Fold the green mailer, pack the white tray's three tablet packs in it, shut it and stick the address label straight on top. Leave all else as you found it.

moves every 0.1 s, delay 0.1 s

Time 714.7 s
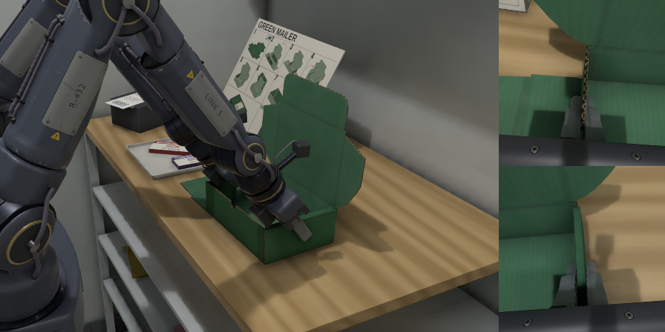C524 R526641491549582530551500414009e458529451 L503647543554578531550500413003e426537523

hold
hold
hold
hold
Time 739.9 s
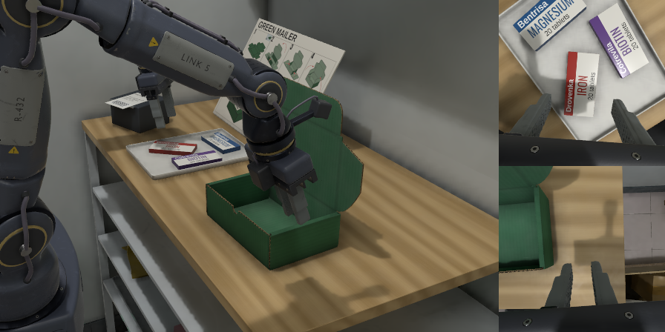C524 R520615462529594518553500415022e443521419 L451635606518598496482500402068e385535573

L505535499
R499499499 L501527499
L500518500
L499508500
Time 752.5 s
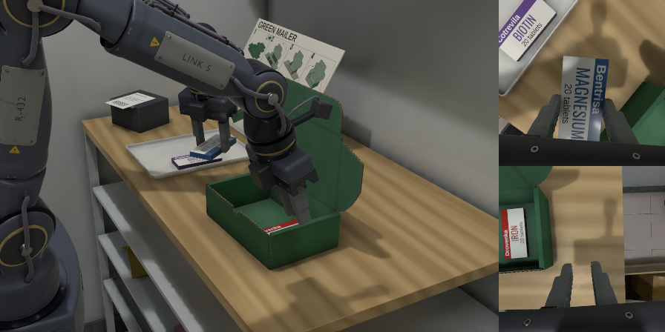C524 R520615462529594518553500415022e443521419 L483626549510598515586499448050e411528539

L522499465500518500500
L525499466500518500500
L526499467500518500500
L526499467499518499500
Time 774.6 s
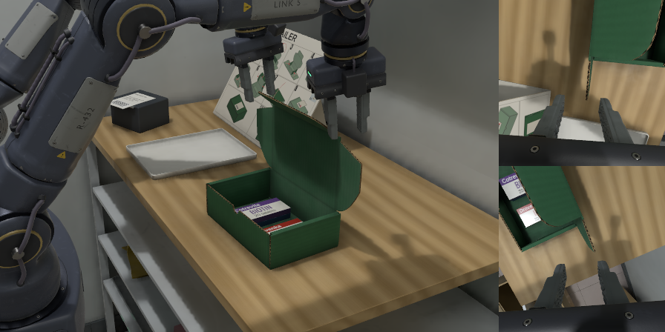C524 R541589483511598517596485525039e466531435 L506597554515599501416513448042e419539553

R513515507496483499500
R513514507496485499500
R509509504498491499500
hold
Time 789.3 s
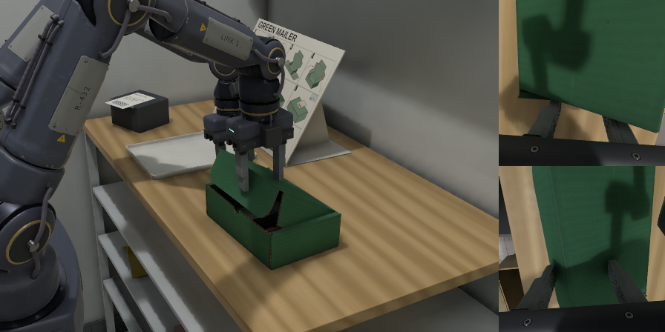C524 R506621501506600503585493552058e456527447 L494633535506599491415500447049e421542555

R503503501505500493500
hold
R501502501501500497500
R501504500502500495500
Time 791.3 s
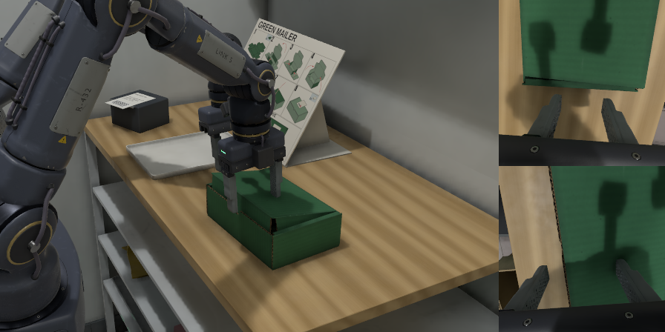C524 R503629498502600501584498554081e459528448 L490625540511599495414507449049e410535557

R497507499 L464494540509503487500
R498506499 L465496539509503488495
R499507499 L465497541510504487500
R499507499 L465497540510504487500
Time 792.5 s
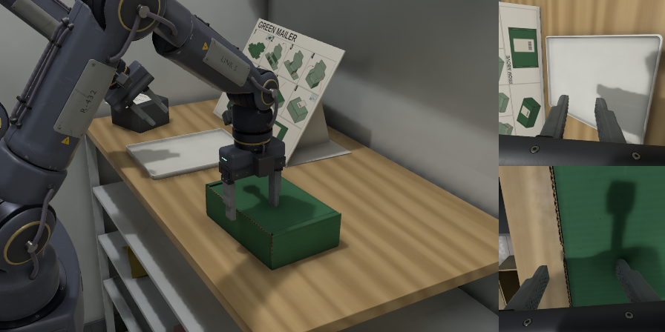C524 R502633498501600500584499554081e460529449 L445621593560574530433567468032e360522551

Re499501505 L488497514502495497500e501498494
L487497514502495497500e500498495
L486498515502495497500
L487499514503495497500
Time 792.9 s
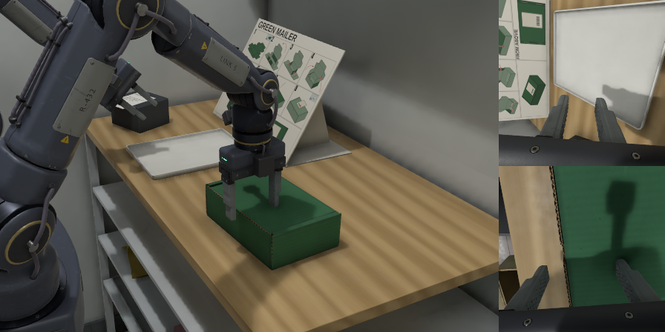C524 R502633498501600500584499554081e459529450 L440620599562570537439572467032e360521549

L479498523504492496500
L470496535505489493500
L464496542506487491500
L462497543507487491500
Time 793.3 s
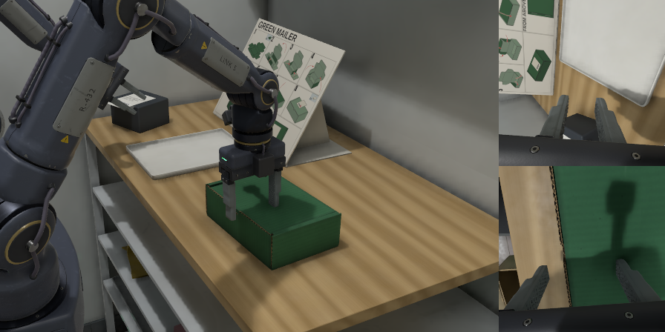C524 R502633498501600500584499554081e459529450 L430619611562562549450579464032e360521549

L462499543507486491500
L463502542507486491500
L468513537505490494500
L472527532
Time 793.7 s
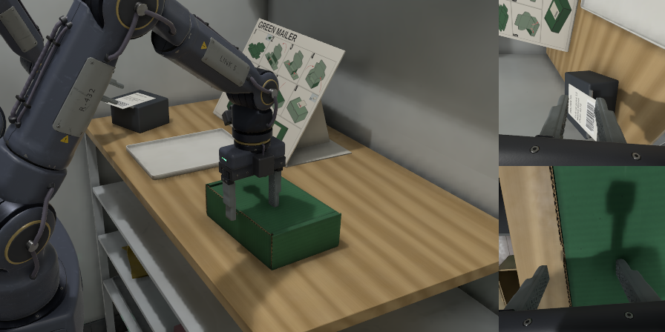C524 R502633498501600500584499554081e459529450 L414620630557548566468588464032e371524557

L482525520501499499500
L493511507
hold
L500498498
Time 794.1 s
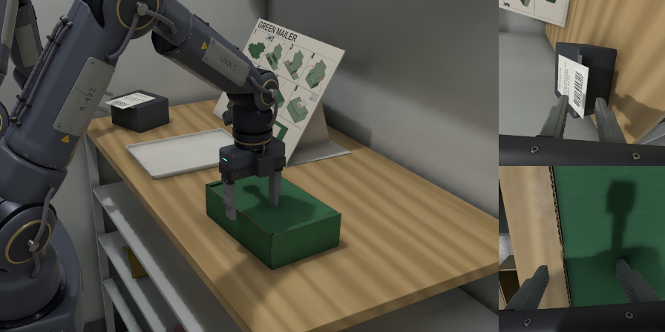C524 R502633498501600500584499554081e459529450 L407628637557546568470589465032e379529566

hold
hold
R499484499 L503502504
R499469499 L507506509
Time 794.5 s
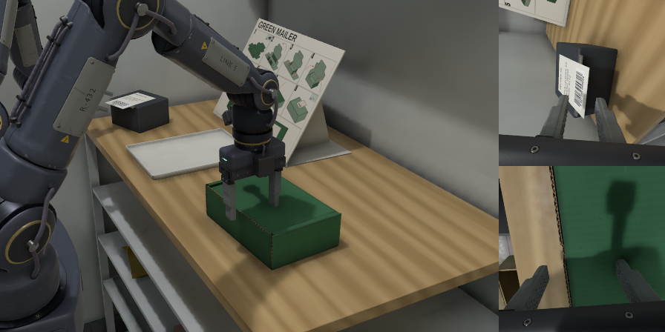C524 R502633498501600500584499554081e459529450 L407628637557546568470589465032e379529566

R499476499 L509507511499500500500
R499492499 L509506510
L505504506
L501501501
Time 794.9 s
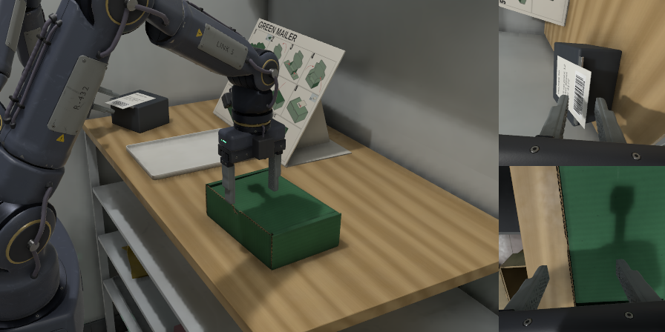C524 R502625498500600500584500554081e457527447 L412631642557547567470588464032e384533570

hold
L500498498500500500468
L500499499
hold
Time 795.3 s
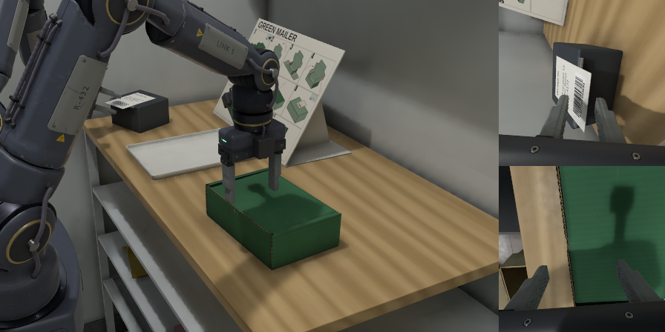C524 R502625498500600500584500554081e457527447 L412631642557547567470588464032e384532570

hold
hold
hold
hold
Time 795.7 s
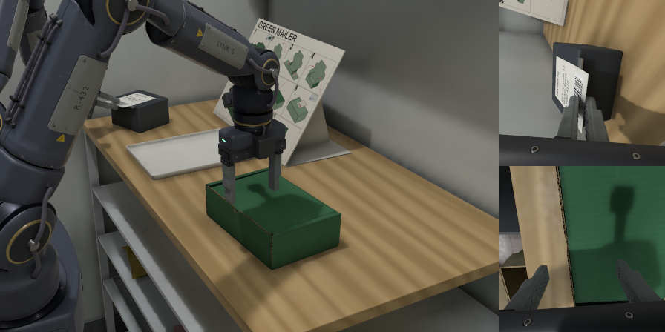C524 R502625498500600500584500554081e457527447 L412630642557546568471589465004e383532570

hold
R503499500500500500460 L498504498
R520497497500500500460 L498486497497501502500
R538495494500500500460 L498467496497503502500
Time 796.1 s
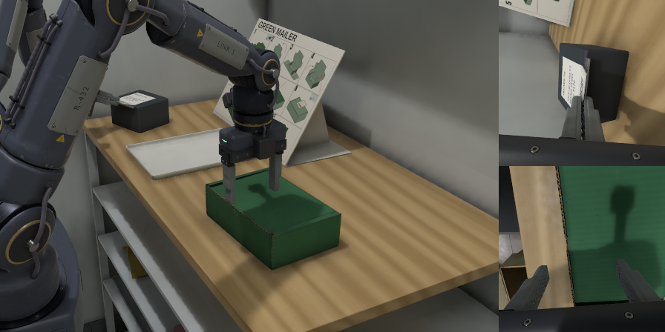C524 R504625498500600500584500554081e459528447 L412629643558545568471589466000e381530568

R546493491 L500453491499504501500
R547493491 L505456486499504501500
R547494492500500499460 L515472475499504501500
R545495492500500499460 L525488464500504500500
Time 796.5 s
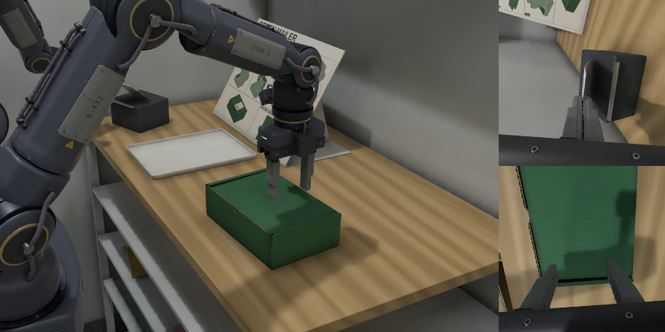C524 R524622495500600500584500554044e468535450 L413611638560547564468588466000e363522552

R527497495500500500460 L529497459500504500500
R509499498500500500460 L529499458500504500500
R499499500500500499470 L527499459500504500500
R498499499 L528499459500504500500
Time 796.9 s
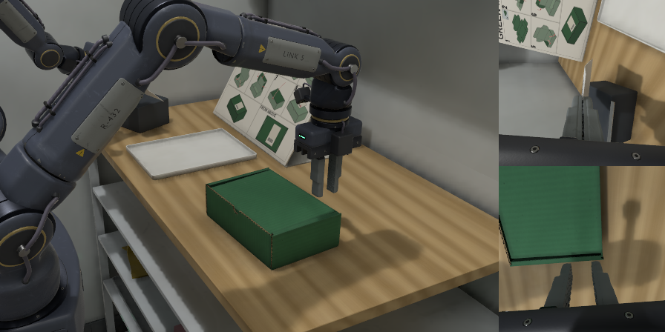C524 R534621494500600500584500555008e472539451 L426610621564548560465588467000e356521547

L529500458500504500500
L529500458500504499500
L528499459500504499500
L528499459500504500500
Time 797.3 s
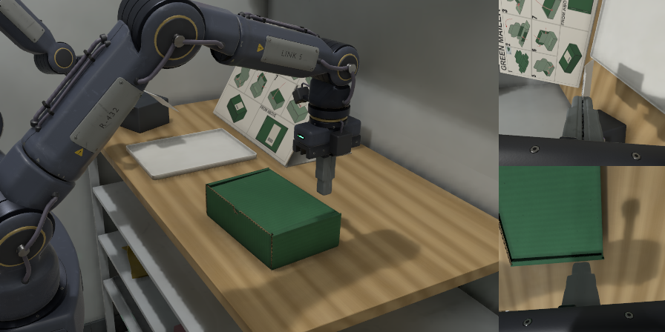C524 R534621494500600500584500554000e472539451 L439610603568547556464588469000e356521547

L528499459500504500500
L529499458500504500500
L528499459500504500500
L528499459500504500500
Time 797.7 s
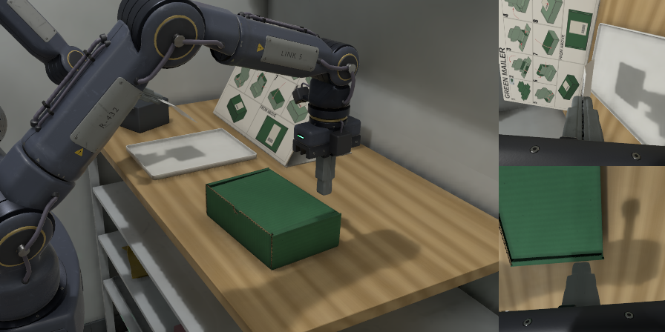C524 R534621494500600500584500554000e472539451 L452610585571547552462588472000e364521549

L528499459500504500500
L529499459500504499500
L528500459500503499500
L528499459
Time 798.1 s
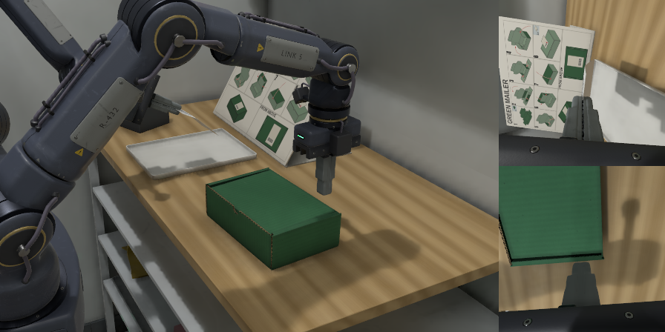C524 R534621494500600500584500554000e472539451 L465610567574547548461588474000e377520547

L527499460500501500500
L528499459e534501478
L528499459
L528499459
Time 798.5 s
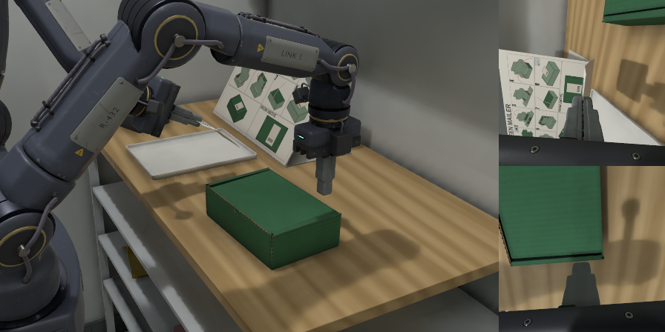C524 R534621494500600500584500554000e472539451 L478610549574547548460588475000e392520538

L527499461
L527499461
L527500460
L528500459
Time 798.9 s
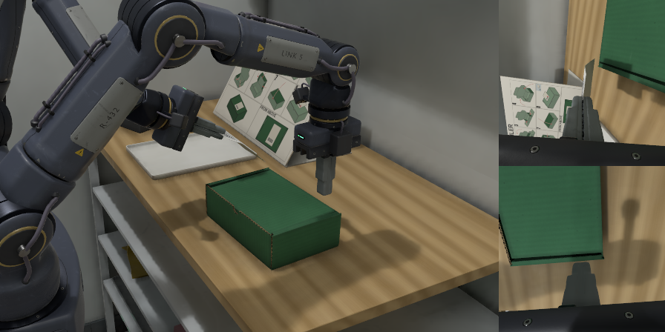C524 R534621494500600500584500554000e472539451 L490610532574547548460588474000e404523527

L528499460
L527499460
L526499461
L526499462
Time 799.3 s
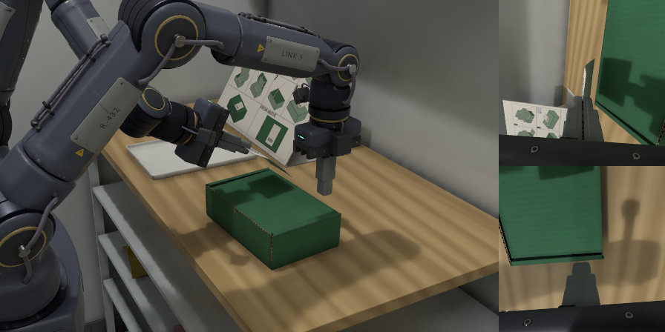C524 R534621494500600500584500554000e472539451 L503610514574547548460588474000e414529516

L515499478
L503499494
hold
hold
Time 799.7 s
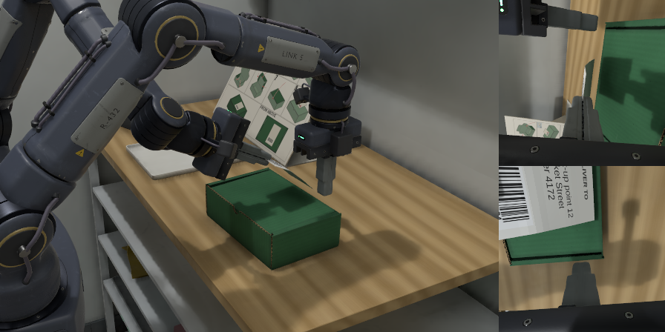C524 R534621493500600500584500554000e472538451 L509610506574547548460588475000e417531513

hold
hold
hold
L499499502
hold
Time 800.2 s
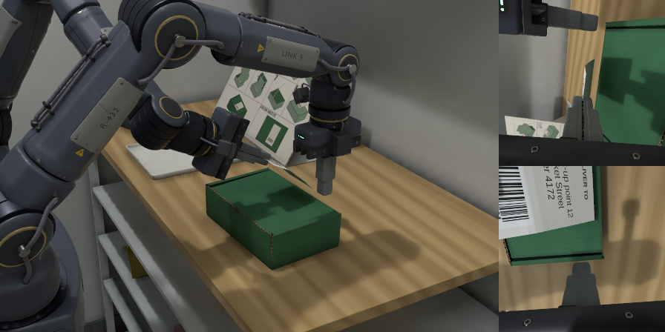C524 R534621493500600500584500554000e472539451 L509610506574547548460588475000e417531513

hold
L498499500
hold
L498504500
L497514499
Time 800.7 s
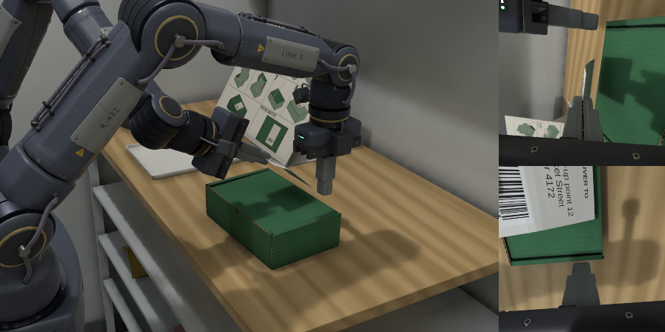C524 R534621493500600500584500554000e472539451 L508610506574547547460588475000e417531513

R493500509 L495521498
R483501524 L492522496
R475503536 L490520496
R472505538 L489520495
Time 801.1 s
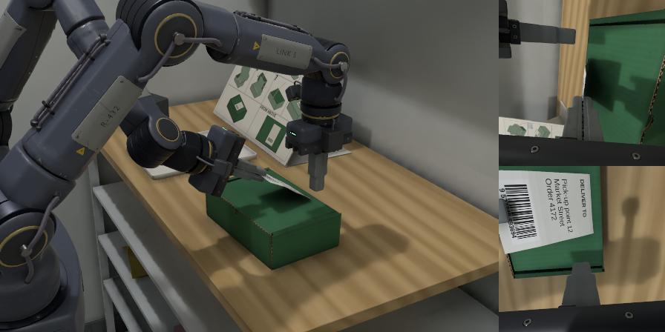C524 R528622502500600500584500554000e470538455 L506620505574547548460588475000e421534509

R477513531 L491521495
R485523521 L492521495
R491526511 L495516497
R495519506 L497507499
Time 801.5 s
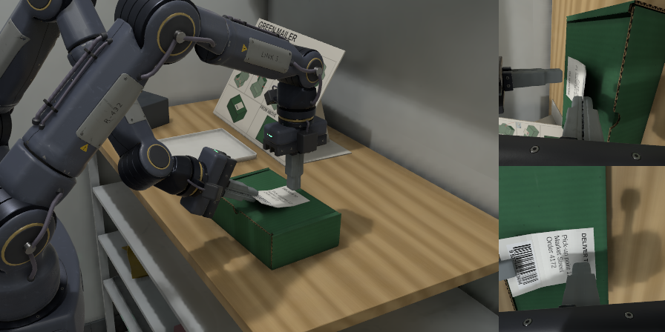C524 R521629512500600500584500554000e469540461 L503628503574547548460588475000e424537506

R497510503 L498500500500500500510
L498497500500500500509
L499497500
hold
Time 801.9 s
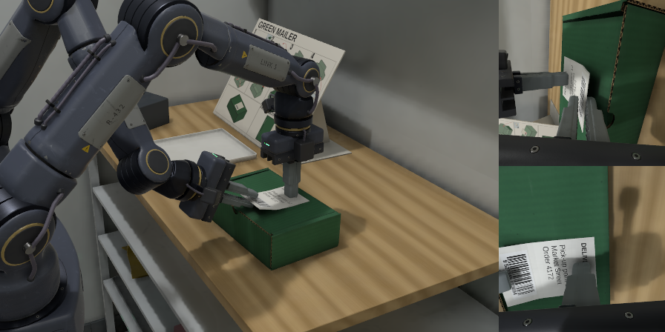C524 R521632513500600500584500554000e470541462 L503629503574547548460588475010e424538505

L492494499
L479486498
L472481506
L474482521
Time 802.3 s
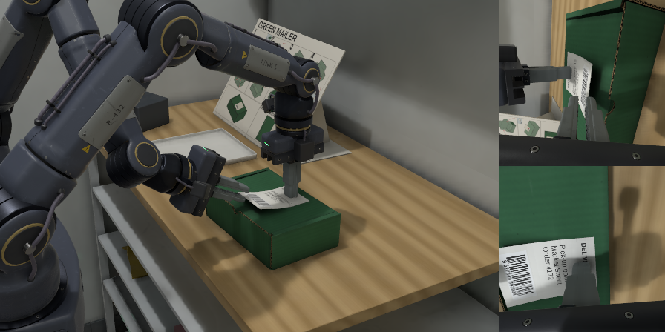C524 R521633513500600500584500554000e470541462 L495624503574547547460588475009e418533507

R496499500500500500511e497499503 L477484532
R492492497 L477485536
R488488493500500500528 L477484535
R483490489 L477484534
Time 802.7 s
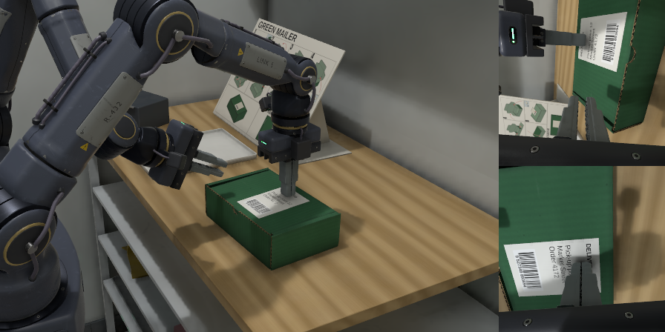C524 R518630512500600500584500554014e467538461 L486617518574547547460588475009e407525519

R480497487 L482488525
R478499486 L491494513
R482505488
R489513493
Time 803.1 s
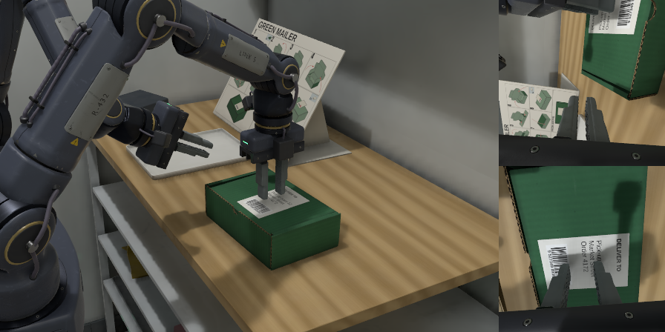C524 R509630506500600500584500554028e463533456 L481614525574547547460588475009e402522524

R494515497
L499499500
hold
R498504499
